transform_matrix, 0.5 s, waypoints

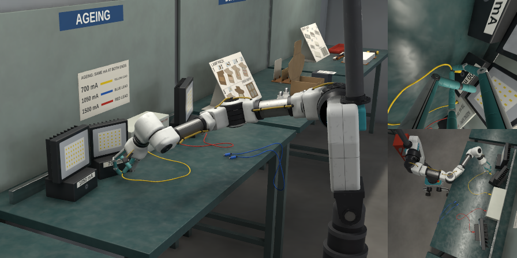R 814 -120 36, 49 -39 -78, 61 -49 62, 33, tips 0 53 154, 8 2 199, -8 3 199. Base. Camera 127 1679 811, 22 -93 -30, -97 -23 1
matrix: 0.625 0.609 0.488 0.814 0.780 -0.489 -0.390 -0.120 0.001 0.625 -0.781 0.036; gripper: 0.033; thumb: 0.000 0.053 0.154; index: 0.008 0.002 0.199; middle: -0.008 0.003 0.199
base: 0.000 0.000 0.000

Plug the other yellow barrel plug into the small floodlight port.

matrix: 0.640 0.616 0.459 0.819 0.768 -0.511 -0.385 -0.136 -0.002 0.599 -0.801 0.038; gripper: 0.045; thumb: 0.000 0.052 0.154; index: -0.017 -0.002 0.189; middle: 0.017 -0.001 0.189
